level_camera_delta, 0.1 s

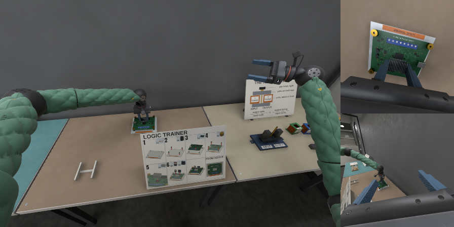R 396 290 629, -87 7 49, 47 -23 85, 110. L -194 708 713, 0 100 0, -100 0 -8, 43. Base. Camera 766, 0 68 74, 100 0 0

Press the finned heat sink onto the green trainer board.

R500499499500500500500 L500501488500500500490 B500500500
